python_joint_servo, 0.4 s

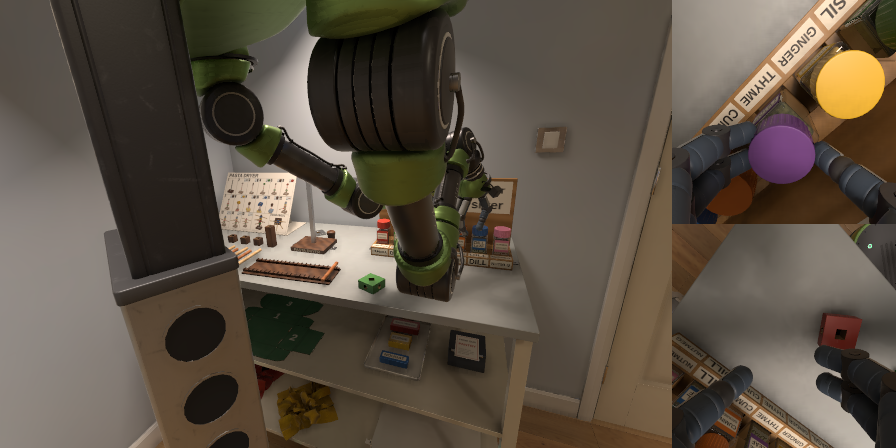R joints -24 30 103 -23 -98 -153, 609 -35 183, 0 0 -100, -97 23 0, 47, tips 0 -33 146, 12 31 147, -12 32 147. L joints -12 48 60 -40 -98 -109, 737 153 129, 0 0 -100, 36 93 0, 40, tips 0 28 145, 12 -29 147, -12 -29 147. Torso joints 584. Base. Camera -159 -452 478, 57 76 -31, 79 -61 -6
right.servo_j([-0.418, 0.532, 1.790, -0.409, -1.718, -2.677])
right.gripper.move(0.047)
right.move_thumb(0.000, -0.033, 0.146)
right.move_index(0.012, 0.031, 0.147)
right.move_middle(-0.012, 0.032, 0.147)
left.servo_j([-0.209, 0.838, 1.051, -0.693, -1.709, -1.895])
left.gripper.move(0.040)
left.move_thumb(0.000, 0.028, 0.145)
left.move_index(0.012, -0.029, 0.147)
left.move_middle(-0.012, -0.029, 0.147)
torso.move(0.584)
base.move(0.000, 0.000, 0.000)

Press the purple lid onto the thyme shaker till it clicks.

left.servo_j([-0.210, 0.824, 1.043, -0.691, -1.693, -1.879])
left.gripper.move(0.038)
